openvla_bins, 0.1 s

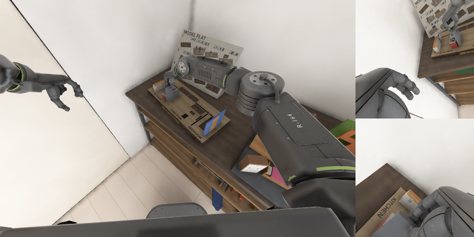R -43 -171 705, -7 58 81, -67 -63 39, 0, tips 12 32 104, 19 45 105, 5 45 105, -9 36 47, -18 35 43. L -330 -55 411, 0 62 79, -12 78 -61, 48, tips 12 -9 104, 20 -69 106, 5 -70 105, -8 -34 56, -18 -32 50. Base. Camera 584, 0 -61 -79

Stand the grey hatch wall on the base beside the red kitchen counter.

128 128 128 128 128 128 2 127 127 128 128 130 128 128 130 128 128 128 128 128 128 128 128 128 128 128 128 128 152 128 128 128 128 128 128 128 128 128 128 128 128 128 128 128 128 128 128
